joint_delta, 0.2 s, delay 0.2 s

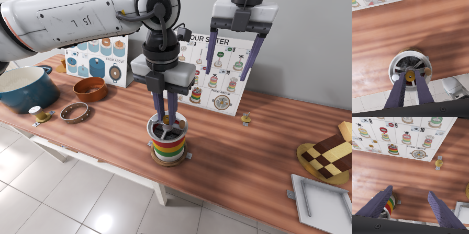R joints 116 20 -101 66 -67 98 -116, 540 -131 1064, 0 0 -100, -32 -95 0, 93. L joints 101 20 -85 98 -78 97 -123, 417 40 987, 1 0 -100, -37 -93 0, 23. Torso joints 320. Base. Camera 149 3 1288, 67 3 -74, 4 -100 0

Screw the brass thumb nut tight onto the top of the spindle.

R500500500499500500500500 L487500516501488511292494 B500500500
